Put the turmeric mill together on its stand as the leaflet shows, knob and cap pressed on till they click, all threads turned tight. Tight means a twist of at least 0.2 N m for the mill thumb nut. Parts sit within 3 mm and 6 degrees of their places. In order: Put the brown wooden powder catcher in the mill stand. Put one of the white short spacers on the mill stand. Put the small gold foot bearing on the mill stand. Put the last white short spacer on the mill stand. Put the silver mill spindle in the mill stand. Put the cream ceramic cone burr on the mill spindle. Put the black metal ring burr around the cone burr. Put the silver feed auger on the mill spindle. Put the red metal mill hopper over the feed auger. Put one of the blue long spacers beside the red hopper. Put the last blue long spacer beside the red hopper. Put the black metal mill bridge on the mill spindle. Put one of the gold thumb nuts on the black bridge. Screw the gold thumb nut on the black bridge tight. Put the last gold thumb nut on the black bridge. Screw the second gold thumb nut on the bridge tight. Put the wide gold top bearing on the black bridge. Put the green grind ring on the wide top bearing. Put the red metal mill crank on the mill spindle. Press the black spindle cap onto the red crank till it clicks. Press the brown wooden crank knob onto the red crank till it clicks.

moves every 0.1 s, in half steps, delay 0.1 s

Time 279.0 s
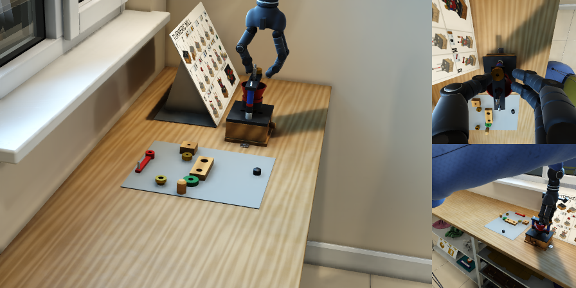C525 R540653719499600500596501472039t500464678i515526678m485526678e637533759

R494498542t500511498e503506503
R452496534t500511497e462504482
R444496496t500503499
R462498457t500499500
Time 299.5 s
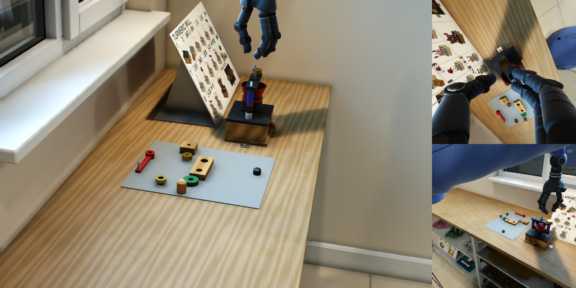C525 R532639714500600500564500423031t500472677i515526678m485526678e630526753

R475502462500538500500e465492477
R475504457500538500500e462508481
R475508457500536500500e462516482
R474510459500536500500e462516482
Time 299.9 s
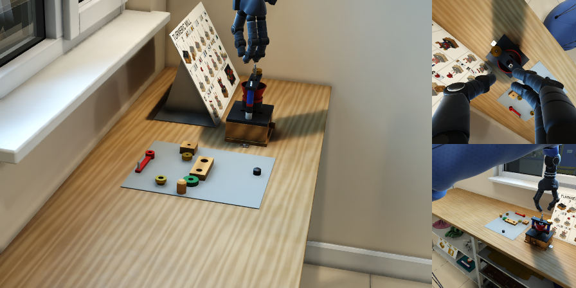C525 R526641706500600500540500408031t500472677i515526678m485526678e622525748

R472508459500538500500
R472510459500538500500
R472514459502536501500
R473514457501536503500
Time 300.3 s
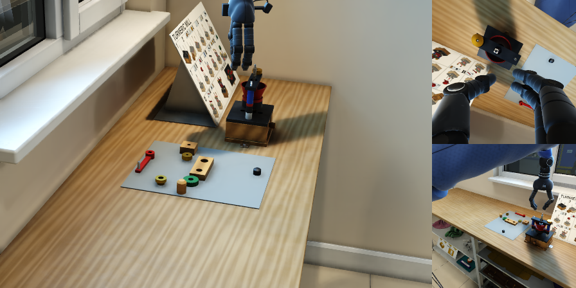C525 R520643698500600500512500401031t500472677i515526678m485526678e614528744

R473518457499536502500
R473518457499536502500
R474522459500538500500e460520476
R472522459500538500500e462506470
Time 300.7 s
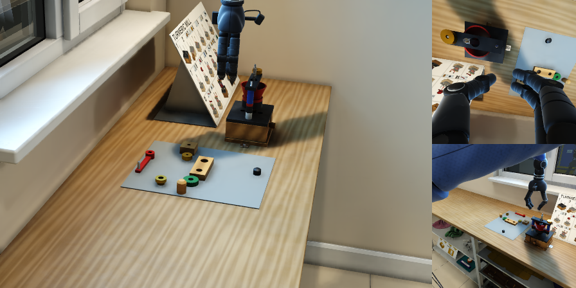C525 R514648689500600500484500401031t500472677i515526678m485526678e606532739

R472524459500536500500e461500465
R475526457500536500500e461512467
R474528459499536502500e462528474
R474532459499536502500
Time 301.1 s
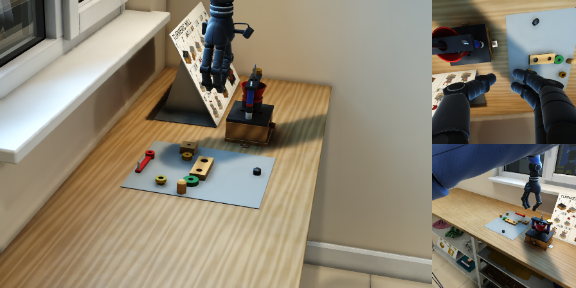C525 R508655681501600500458500409031t500472677i515526678m485526678e597534732

R472532459501536503500
R472534459502538501500
R473536457500536500500
R472536459499536502500
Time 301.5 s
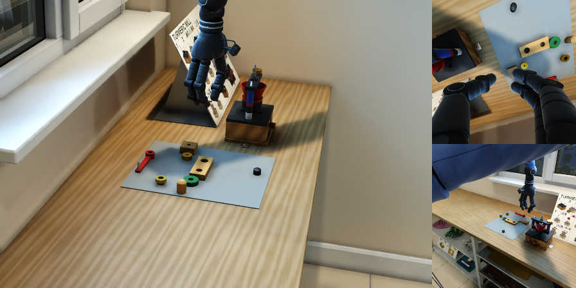C525 R501662672501600500435500424031t500472677i515526678m485526678e589542726

R474538459499536502500
R474536459500538500500e463538466
R474538459502536501500
R475538462501534503500
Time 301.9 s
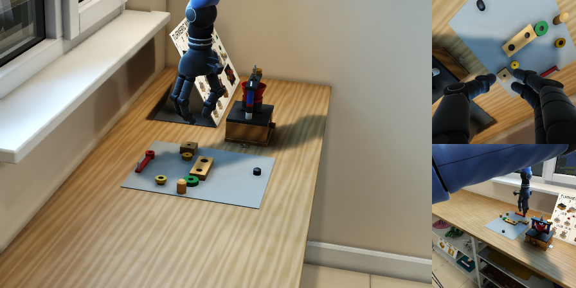C525 R495671664501600500416500445031t500472677i515526678m485526678e582550719

R481546468499528502500
R488550479499520502500
R494544487
R498530493
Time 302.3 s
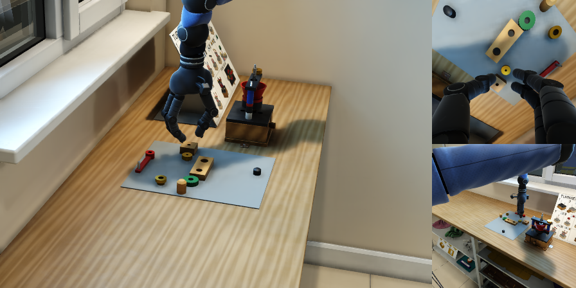C525 R492682659500600499409500459031t500472677i515527678m485526678e578559716

R499514496
hold
hold
hold
hold
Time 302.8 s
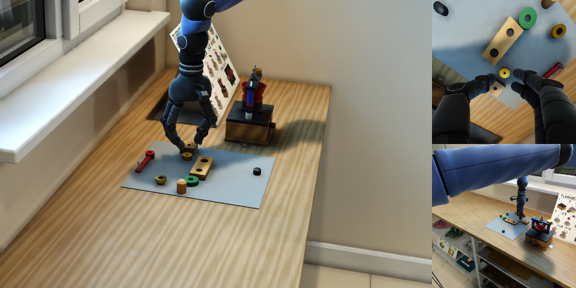C525 R491684659499600499409499458031t500472677i515527678m485526678e577560715

hold
R501496496
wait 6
R501506498501502498500
R501516498e491510489
R503524499
R503526499502500501500
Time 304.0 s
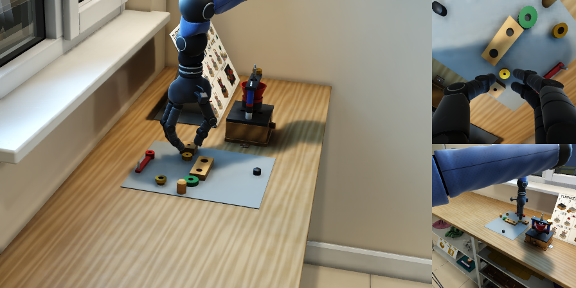C525 R491686659500600499409500459031t500472677i515527678m485526678e576562714

R503526499
R501522498
R501520498
R501516496
